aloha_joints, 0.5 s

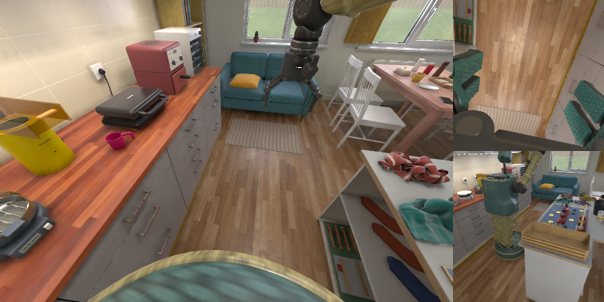R joints 152 20 46 106 -36 -71 51, 633 -29 350, 0 0 -100, 0 100 0, 112. Torso joints 559. Base. Head 16 43. Camera 130 23 592, 70 20 -68, 28 -96 0
[2.650, 0.355, 0.796, 1.843, -0.625, -1.236, 0.898, 1.00, 0.559, 0.000, 0.000, 0.000, 0.282, 0.750]

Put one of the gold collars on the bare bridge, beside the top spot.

[2.651, 0.357, 0.794, 1.843, -0.626, -1.235, 0.897, 1.00, 0.559, 0.038, -0.005, -0.280, 0.282, 0.750]
